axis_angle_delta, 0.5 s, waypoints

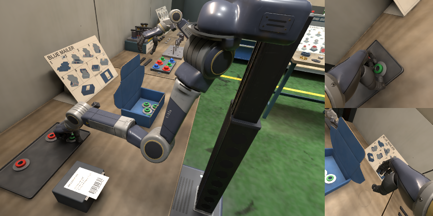R 429 -250 1120, 16 10 -98, 85 49 19, 42, tips 15 18 124, 21 75 125, 4 76 126, -12 76 122, -28 78 109. L 574 259 857, 0 0 -100, -99 16 0, 26, tips 15 -19 106, 16 -75 107, 6 -44 75, -10 -40 66, -21 -39 59. Base. Camera 69 676 1481, 20 -77 -61, -95 -30 8

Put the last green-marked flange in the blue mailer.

right position: 0.1 0.0 0.0; rotation: -0.55 0.80 0.25 0.1; thumb: 0.0 0.0 0.0; middle: 0.0 0.0 0.0; ring: 0.0 0.0 0.0; little: 0.0 0.0 0.0
left position: 0.0 0.1 -0.1; rotation: -0.08 0.99 -0.08 0.3; gripper: 2.0; thumb: 0.1 -0.4 0.0; index: 0.0 0.5 0.1; middle: 0.0 0.0 0.0; ring: 0.0 0.0 0.0; little: 0.0 0.0 0.0
base: 0.0 0.0 0.0
